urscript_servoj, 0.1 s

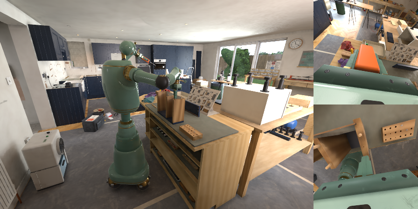R joints 68 73 -61 120 127 -120 87, 372 -350 1124, 1 0 -100, -2 -100 0, 0. L joints 26 87 23 110 108 -92 46, 439 496 1439, 88 2 -48, 1 -100 -2, 42. Torso joints 447. Base. Camera -253 -1272 1431, 41 85 -32, 90 -44 -1
servoj([1.1793, 1.2732, -1.0622, 2.0922, 2.2148, -2.0987, 1.5144]) # right
rq_move(255) # right
servoj([0.4506, 1.5099, 0.4019, 1.9166, 1.8923, -1.6007, 0.7954]) # left
rq_move(158) # left
set_torso([0.447])
set_base([0.000, 0.000, 0.0000])

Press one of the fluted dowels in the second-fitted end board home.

servoj([1.1409, 1.2684, -1.0673, 2.0784, 2.1698, -2.0609, 1.4812]) # right
servoj([0.4468, 1.5366, 0.3856, 1.9143, 1.8915, -1.5669, 0.7926]) # left
rq_move(181) # left
